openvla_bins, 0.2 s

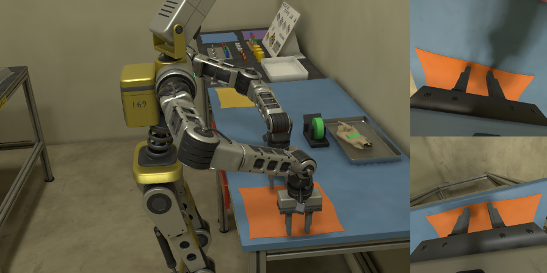R 255 256 1297, 5 88 47, -100 8 -4, 40. L 237 153 1507, 7 93 35, 100 -9 4, 36. Base. Camera 1713, -6 -90 -44

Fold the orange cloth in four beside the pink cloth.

128 130 129 128 128 128 92 128 130 129 128 128 128 84 128 128 128
